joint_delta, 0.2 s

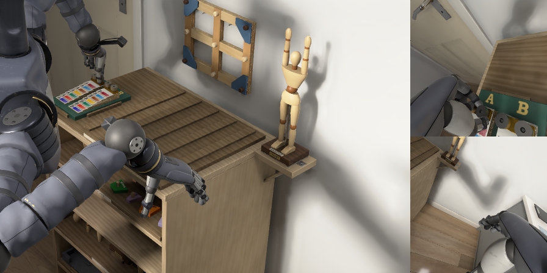R joints 107 108 -82 137 -83 73 -169, 341 -360 257, 0 0 -100, 94 34 0, 96, tips 15 -12 123, 21 106 124, 4 106 125, -13 107 122, -28 104 102. L joints -7 127 -49 126 42 -44 140, 287 581 77, 0 0 -100, -24 -97 0, 7, tips 15 -30 124, 15 -61 125, 6 -43 72, -10 -40 64, -21 -39 58. Torso joints 643. Base. Camera 126 -1454 1109, 21 82 -53, 97 -23 4

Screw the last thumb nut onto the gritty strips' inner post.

R500502499502499499500500 L559503411497328602464493t502480493i503518493m500500497r500500497l501500498 T501 B500500500
